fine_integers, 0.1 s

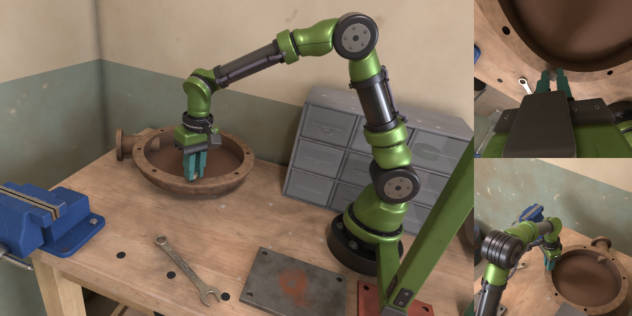R 438 59 115, 0 0 -100, -51 -86 0, 18. Camera 176 658 542, 22 -84 -50, -94 -33 13
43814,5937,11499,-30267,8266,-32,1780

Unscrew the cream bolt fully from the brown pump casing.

43815,5937,11499,-30643,6738,-29,0
